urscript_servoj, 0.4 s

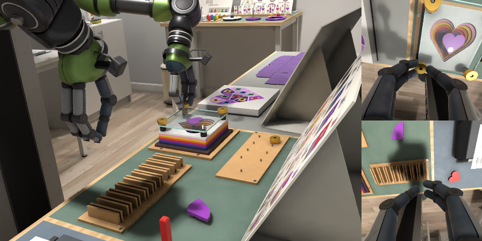R joints 5 -9 105 40 -98 91, 407 -176 171, 0 0 -100, -1 -100 0, 7, tips 0 -13 145, 12 11 146, -12 11 146. L joints 15 -16 97 37 -90 75, 343 228 82, 1 3 -100, 6 -100 -3, 15, tips 0 17 145, 12 -15 146, -12 -15 146. Torso joints 827. Base. Camera 850 -637 414, -48 80 -36, 87 49 -8
servoj([0.0822, -0.1515, 1.8395, 0.7057, -1.7044, 1.5870]) # right
rq_move(242) # right
set_thumb([0.000, -0.013, 0.145]) # right
set_index([0.012, 0.011, 0.146]) # right
set_middle([-0.012, 0.011, 0.146]) # right
servoj([0.2681, -0.2796, 1.6939, 0.6511, -1.5656, 1.3048]) # left
rq_move(224) # left
set_thumb([0.000, 0.017, 0.145]) # left
set_index([0.012, -0.015, 0.146]) # left
set_middle([-0.012, -0.015, 0.146]) # left
set_torso([0.827])
set_base([0.000, 0.000, 0.0000])

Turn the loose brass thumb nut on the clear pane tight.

servoj([0.0821, -0.1539, 1.8426, 0.7057, -1.7044, 1.5871]) # right
rq_move(241) # right
set_thumb([0.000, -0.012, 0.145]) # right
set_index([0.012, 0.010, 0.146]) # right
set_middle([-0.012, 0.010, 0.146]) # right
servoj([0.1332, -0.1923, 1.6313, 0.2833, -1.9777, 0.4677]) # left
rq_move(254) # left
set_thumb([0.000, 0.001, 0.139]) # left
set_index([0.012, -0.002, 0.141]) # left
set_middle([-0.012, -0.005, 0.142]) # left
